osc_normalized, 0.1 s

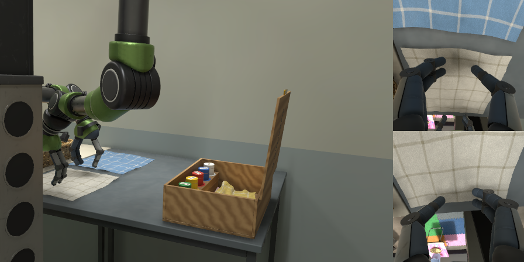R 253 145 845, 0 0 -100, 3 -100 0, 50, tips 0 -34 145, 12 33 146, -12 33 147. L 449 154 847, 0 0 -100, 2 -100 0, 47, tips 0 33 146, 12 -32 147, -12 -32 147. Base. Camera -559 -633 1200, 92 35 -18, 36 -93 5

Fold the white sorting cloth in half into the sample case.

[0.003, -0.006, -0.031, 0.000, 0.000, 0.000, 0.20, 0.000, 0.000, 0.000, 0.000, 0.000, 0.000, 0.000, 0.000, 0.000, 0.004, -0.002, -0.031, 0.000, 0.000, 0.000, 0.25, 0.000, 0.000, 0.000, 0.000, 0.000, 0.000, 0.000, 0.000, 0.000, 0.000, 0.000, 0.000]
